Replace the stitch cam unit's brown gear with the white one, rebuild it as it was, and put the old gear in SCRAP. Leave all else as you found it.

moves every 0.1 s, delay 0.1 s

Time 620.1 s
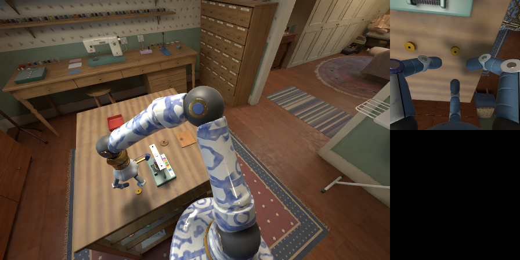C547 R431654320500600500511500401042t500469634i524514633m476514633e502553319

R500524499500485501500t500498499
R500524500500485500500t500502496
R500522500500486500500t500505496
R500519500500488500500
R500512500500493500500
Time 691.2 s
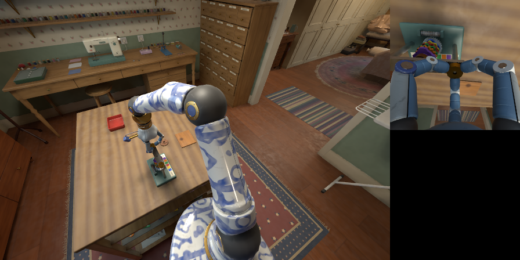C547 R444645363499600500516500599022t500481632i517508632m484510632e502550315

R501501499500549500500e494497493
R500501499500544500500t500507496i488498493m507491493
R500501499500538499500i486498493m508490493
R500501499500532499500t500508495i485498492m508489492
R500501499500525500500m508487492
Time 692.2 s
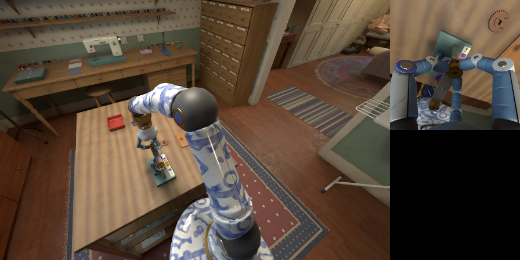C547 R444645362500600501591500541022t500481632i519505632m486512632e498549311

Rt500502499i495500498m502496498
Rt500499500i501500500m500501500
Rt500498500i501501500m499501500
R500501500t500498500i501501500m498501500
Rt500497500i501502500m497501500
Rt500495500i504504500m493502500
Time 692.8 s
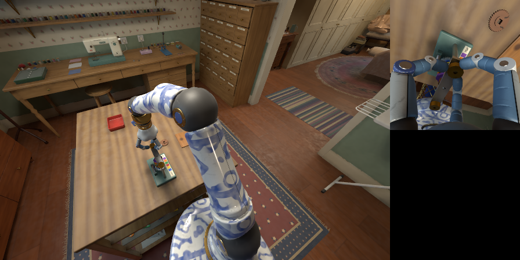C547 R444645362500600501591500540026t500479632i521505632m485514632e498549311

Rt500495500i504506500m493501500
Ri502506500m494500500
hold
Ri500503500
Rt500500501m499499501
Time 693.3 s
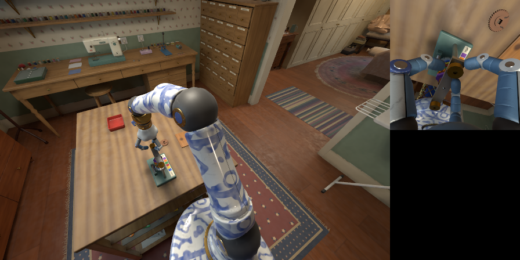C547 R444645362500600501592500540037t500473632i524513632m478514632e498549311

R500500500
R500493500
R501483501500501500500t500497500i502502500m497501500
R501472505500508500500t500493502i507504504m493504503
R502466513500516500500t500492504i507504505m492504504
R504475530500521500500t500494503
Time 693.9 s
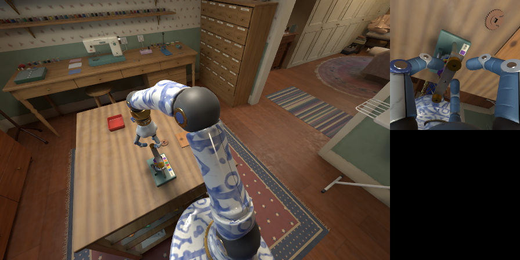C547 R444638363500600501593500536043t500471633i526515633m475515633e499548309

R507490546500522500500
R508504554500524500500
R508513554500526500500
R506527544500527500500e491533531
R505542534501527500500e493530526
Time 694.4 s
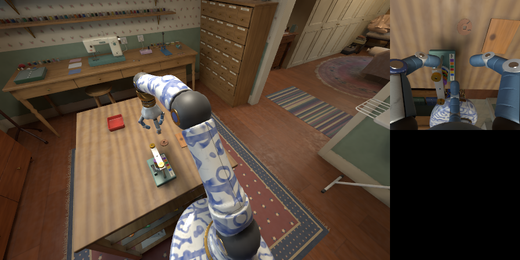C547 R448634388500600500600500490055t500465636i531518637m469518637e494561324

R504552521501525500500
R502555510501522500500
R500554503501520500500
R500549501501518500500
R501538500501514500500
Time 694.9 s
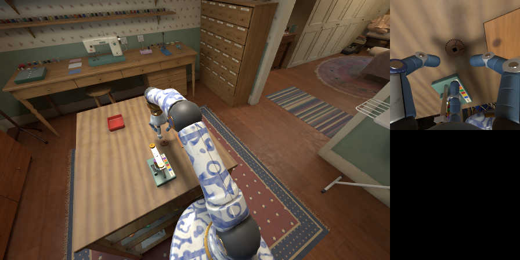C547 R449658396500600500589500454055t500465636i531518637m469518637e490571330

R500526500501509500500
R500513499
R500505499500501500500
hold
R500501500
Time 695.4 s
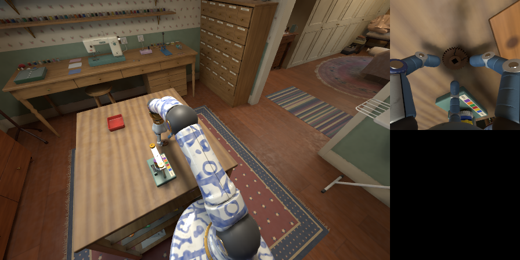C547 R449669396500600500581500441055t500465636i531518637m469518637e488575332

R500502500
R500507500
R500512500
R500518499
R500520499
R500518500
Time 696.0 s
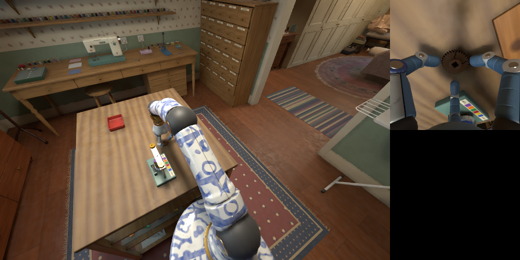C547 R449674395500600500581500441055t500465636i531518637m469518637e487577332

R500513500
R500507500
Rt500507496i496498496m505498496
hold
Ri495497497m505497497
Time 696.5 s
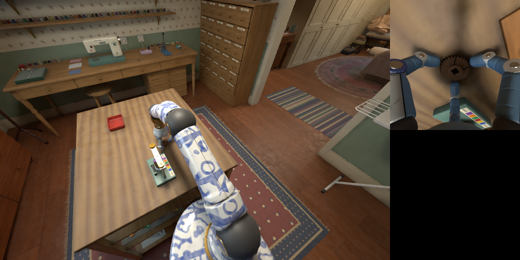C547 R449678396500600500581500441054t500466635i530517636m469517635e486579334

Rt500498501i499499500m501499500
Rt500499501i496497499m504497499
Rt500501501i495497499m505497499
Rt500503500i494497498m505497498
hold
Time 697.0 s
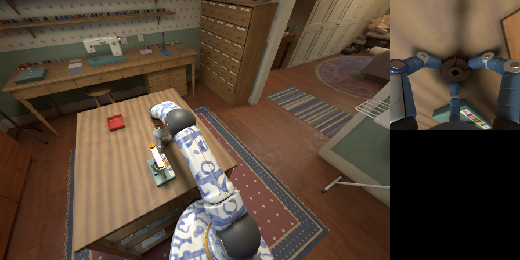C547 R449679396500600501581500441048t500469633i528516633m472515633e486580334

Ri495497498
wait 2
R501500499
R501496499
R500492500
R500489500
R500484500t500503498
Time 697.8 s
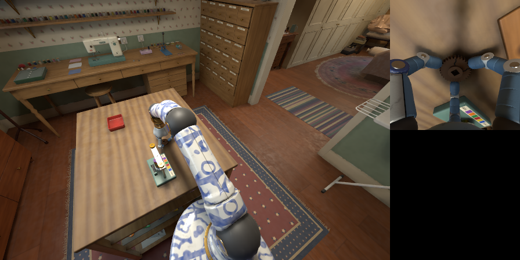C547 R449676395500600500581500441048t500468634i528516633m472515633e487578333

R500479500
R500472500
R500467500
R500463500
R500461500
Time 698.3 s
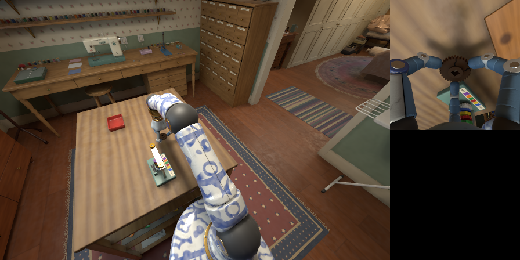C547 R449662395500600501581500441048t500468633i528516633m472515633e488573330

R500459500e508487494
R500460500
R501464500
R500469500
R500475500
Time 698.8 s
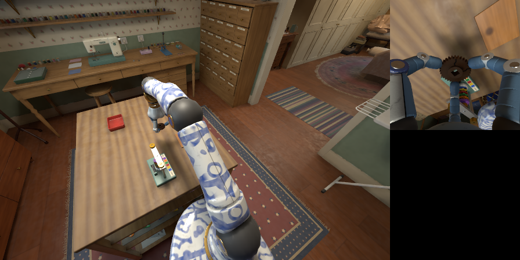C547 R449641395500600501581501441048t500468633i528516633m472515633e491566327

R500480500i496496499m504498499
R500486500
R500492500
hold
hold
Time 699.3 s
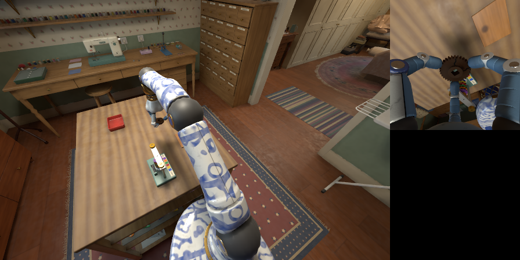C547 R449632395500600500581500441048t500468633i529515634m472515633e491565326

hold
hold
B499502499
B498503497
B496505496
B495507495
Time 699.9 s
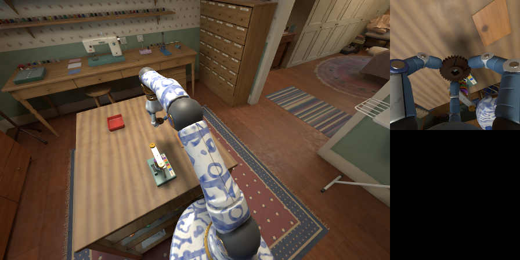C547 R449633395500600500581500441048t500468633i529515634m472515633e491565326

B494509494
B493510492
B492512491
B491514489
B490515488
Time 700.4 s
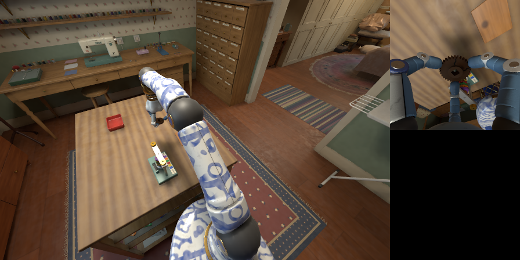C547 R449633395500600500581500441048t500468633i529515634m472515633e491565326

B489516487
B487518486
B486520485
B485522484
B485523482
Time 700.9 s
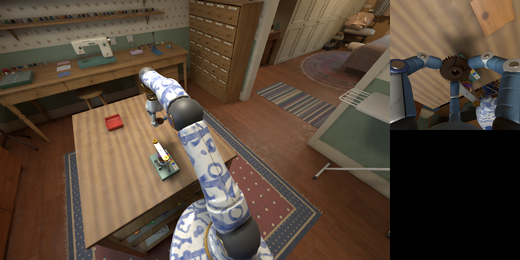C547 R449633395500600500581500441048t500468633i529515634m472515633e492565327

B484525481
B483526480
B481528479
B480529478
Ri495498498m503497499 B480530477
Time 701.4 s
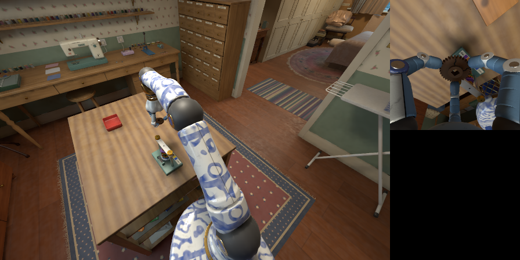C547 R449633395500600500581500441048t500468633i529515634m472515633e492565327

B480531476
B479533475
B477534474
B476535473
B476536472
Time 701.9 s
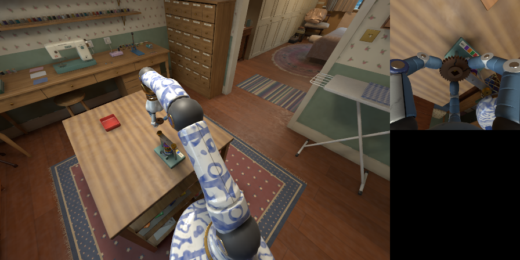C547 R449633395500600500581500441048t500468633i528516633m472515633e492565327

B476537472
B475538471
B474539470
B474540470
B474540470
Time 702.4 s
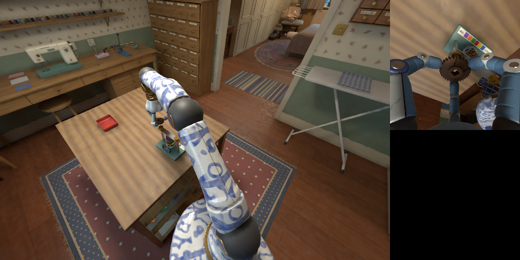C547 R449633396500600500581500441048t500468633i528516633m472515633e492565328

B473541468
B473542468
B472543468
B472543467
Rt500504499i496496498m504498499 B471544466
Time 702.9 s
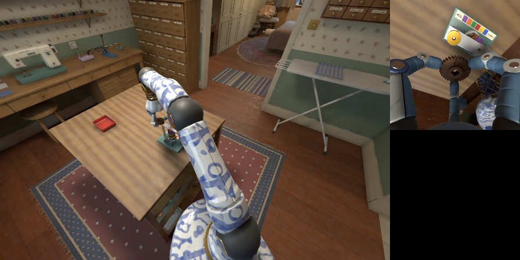C547 R449633395500600500581500441048t500468633i528516633m472515633e491565326

B472543467
B472543467
B471544467
B471545466
B471544467
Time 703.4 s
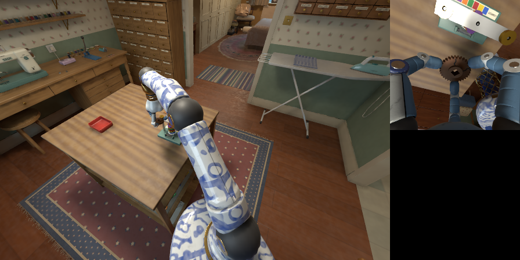C547 R449633395500600500581500441048t500469634i528515633m472515634e492565328

B471544466
B471544466
B471545466
B472544467
B472543467
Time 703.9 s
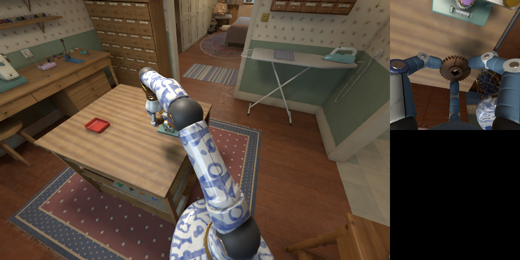C547 R449633395500600500581500441048t500469634i528515633m472515634e492565328

B472543467
B472543467
B472542468
B473541469
B473541469
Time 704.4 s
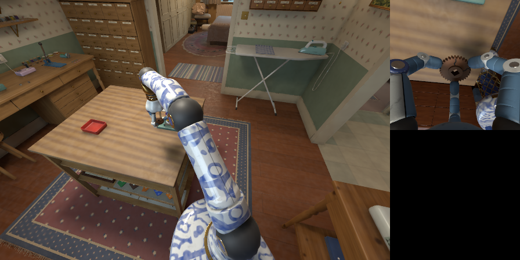C547 R449633395500600500581500441048t500469634i528515633m472515634e492565328

B473541469
B474540470
B475538471
B476537471
B476537472
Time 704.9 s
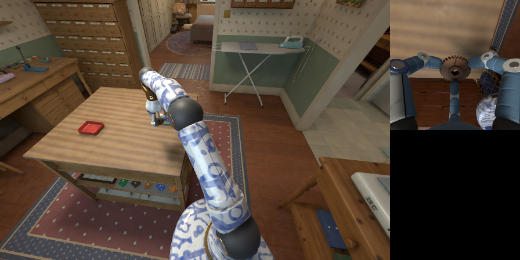C546 R448631398500600501581501441048t500469634i528515633m472515634e489566332

B476536473
B478535473
B478533474
B478533475
B479532476
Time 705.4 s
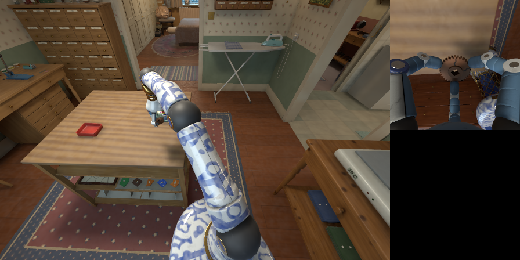C546 R448632400500600500581500441048t500469634i528515633m472515634e489569334

R498500504 B480530478
B481528479
B482527479
B483525480
R498501504 B483524481
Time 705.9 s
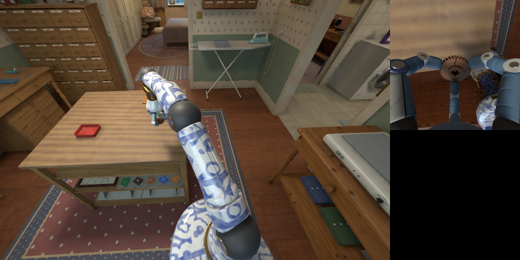C546 R448632400500600500581500441048t500469634i528515633m472515634e489569335

B484523482
B486521484
B487520485
B488518486
B489516487
